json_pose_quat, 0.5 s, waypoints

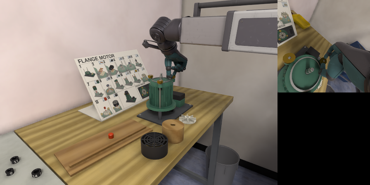R 644 -194 992, 0 0 -100, -6 -100 0, 1, tips 15 32 106, 18 63 104, 7 33 70, -9 28 64, -18 31 56. Base. Camera 296 501 1194, 58 -74 -33, -80 -60 -4
{"arm": {"position": [0.644, -0.194, 0.992], "rotation": [0.001, 1.000, -0.029, -0.002], "gripper": 0.001, "thumb": [0.015, 0.032, 0.106], "index": [0.018, 0.063, 0.104], "middle": [0.007, 0.033, 0.070], "ring": [-0.009, 0.028, 0.064], "little": [-0.018, 0.031, 0.056]}, "base": [0.000, 0.000, 0.000]}

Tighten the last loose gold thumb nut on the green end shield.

{"arm": {"position": [0.644, -0.194, 0.989], "rotation": [-0.004, 1.000, -0.027, -0.002], "gripper": 0.016, "thumb": [0.016, 0.021, 0.105], "index": [0.016, 0.074, 0.106], "middle": [0.007, 0.034, 0.078], "ring": [-0.008, 0.028, 0.070], "little": [-0.018, 0.031, 0.063]}}
